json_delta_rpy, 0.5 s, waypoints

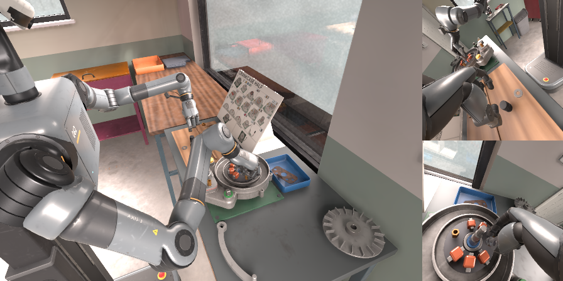R 584 -17 97, 0 17 -99, 86 -51 -8, 0, tips 20 40 122, 24 54 123, 6 60 126, -14 43 56. L 484 381 102, -1 1 -100, -1 100 1, 21, tips 17 -20 108, 26 -72 109, 6 -44 75, -13 -40 67. Base. Camera 286 -576 702, 24 78 -58, 93 -35 -8

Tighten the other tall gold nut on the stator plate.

{"right": {"position": {"x": -1.9, "y": -5.1, "z": 0.1}, "rotation": {"roll": -0.2, "pitch": 2.5, "yaw": -11.8}, "thumb": {"thumb_x": 2.4, "thumb_y": 29.7, "thumb_z": -16.1}, "index": {"index_x": -0.8, "index_y": -13.7, "index_z": -7.3}, "middle": {"middle_x": 0.0, "middle_y": -22.0, "middle_z": -11.4}, "ring": {"ring_x": 0.1, "ring_y": 0.0, "ring_z": -0.1}}, "left": {"position": {"x": -1.5, "y": -0.2, "z": 1.2}, "rotation": {"roll": 0.1, "pitch": -0.1, "yaw": 0.0}, "thumb": {"thumb_x": 0.0, "thumb_y": 1.1, "thumb_z": 0.4}, "index": {"index_x": -0.1, "index_y": -0.2, "index_z": 0.1}, "middle": {"middle_x": 0.0, "middle_y": 0.9, "middle_z": -0.4}, "ring": {"ring_x": 0.1, "ring_y": 0.1, "ring_z": -0.6}}, "base": {"forward": 0.1, "left": 0.0, "turn_left": -0.1}}
